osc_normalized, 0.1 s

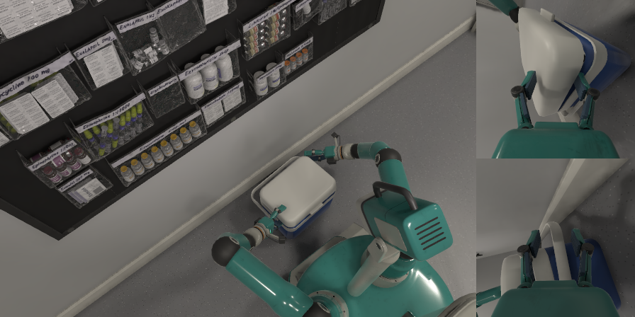R 636 -302 142, 65 64 -41, -22 -35 -91, 56. L 466 -1 234, 14 -88 -46, -31 41 -86, 69. Camera 10 335 1893, 42 -19 -89, -59 -80 -11

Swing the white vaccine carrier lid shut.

[0.000, 0.000, 0.000, 0.000, 0.000, 0.000, -0.17, -0.003, 0.014, -0.019, 0.023, -0.003, -0.001, -0.43]
